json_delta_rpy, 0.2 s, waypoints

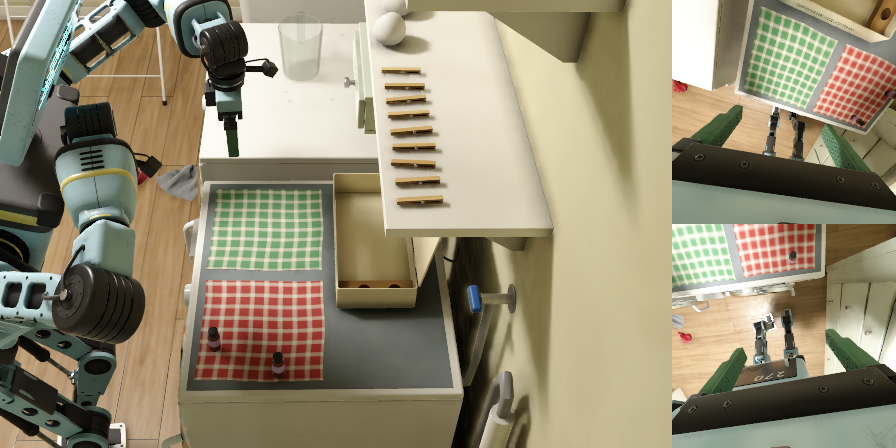R 267 -132 328, 0 0 -100, 0 -100 0, 110. L 478 120 295, 0 0 -100, 0 -100 0, 110. Base. Camera 502 -1147 1359, 10 68 -73, 99 -13 2

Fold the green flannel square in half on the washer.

{"right": {"position": {"x": 0.9, "y": 0.0, "z": -0.3}}, "left": {"position": {"x": 0.8, "y": 0.0, "z": -0.4}}, "base": {"forward": 6.2, "left": 3.2, "turn_left": -0.4}}
